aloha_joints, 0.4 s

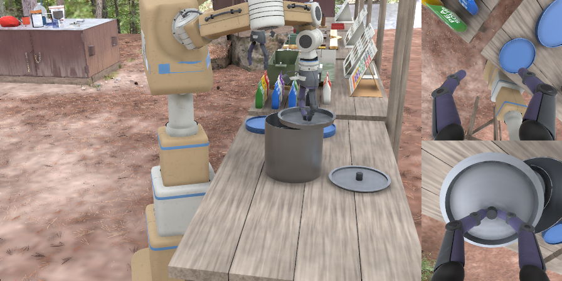R joints 120 58 -122 109 -79 12 43, 355 -407 235, 0 0 -100, -8 100 0, 16, tips 0 -17 145, 0 16 146. L joints 120 34 -122 106 -70 20 -91, 389 278 254, -1 0 -100, 35 -94 0, 99, tips 0 58 146, 0 -57 147. Torso joints 585. Base. Camera -199 -1787 722, 16 92 -36, 98 -19 -3
[2.096, 0.600, -2.123, 1.851, -1.222, 0.341, -1.597, 0.78, 0.000, 0.058, 0.146, 0.000, -0.057, 0.147, 2.096, 1.011, -2.135, 1.897, -1.376, 0.210, 0.751, 0.13, 0.000, -0.017, 0.145, 0.000, 0.016, 0.146, 0.585, 0.000, 0.000, 0.000]

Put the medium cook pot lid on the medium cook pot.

[2.098, 0.601, -2.122, 1.852, -1.223, 0.342, -1.596, 0.79, 0.000, 0.058, 0.146, 0.000, -0.058, 0.147, 2.136, 0.958, -2.192, 1.940, -1.313, 0.237, 0.836, 0.00, 0.000, -0.006, 0.141, 0.000, 0.001, 0.140, 0.584, 0.000, 0.000, 0.000]
